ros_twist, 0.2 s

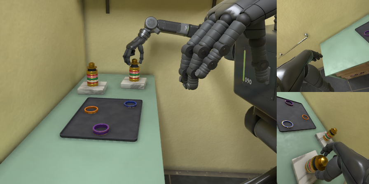R 422 -560 916, -1 0 -100, 94 34 -1, 55, tips 15 11 124, 24 81 125, 6 82 126, -10 39 62, -22 39 56. L 395 301 1093, 0 0 -100, -100 0 0, 96, tips 15 12 123, 21 -106 124, 4 -106 125, -13 -107 122, -28 -104 102. Base. Camera 562 578 1179, -13 -92 -36, -99 13 2

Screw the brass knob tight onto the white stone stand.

right_twist: {linear: {x: 0.001, y: -0.004, z: 0.000}, angular: {x: -0.01, y: 0.01, z: 1.97}}
right_gripper: {position: 0.056}
right_thumb: {thumb_x: 0.000, thumb_y: 0.000, thumb_z: 0.000}
right_index: {index_x: 0.000, index_y: 0.000, index_z: 0.000}
right_middle: {middle_x: 0.000, middle_y: 0.000, middle_z: 0.000}
right_ring: {ring_x: 0.000, ring_y: 0.000, ring_z: 0.009}
right_little: {little_x: 0.001, little_y: 0.002, little_z: 0.011}
left_twist: {linear: {x: 0.000, y: -0.002, z: 0.000}, angular: {x: 0.00, y: 0.00, z: 0.00}}
left_gripper: {position: 0.096}
left_thumb: {thumb_x: 0.000, thumb_y: 0.000, thumb_z: 0.000}
left_index: {index_x: 0.000, index_y: 0.000, index_z: 0.000}
left_middle: {middle_x: 0.000, middle_y: 0.000, middle_z: 0.000}
left_ring: {ring_x: 0.000, ring_y: 0.000, ring_z: 0.000}
left_little: {little_x: 0.000, little_y: 0.000, little_z: 0.000}
cmd_vel: {linear: {x: 0.000, y: 0.000}, angular: {z: 0.00}}
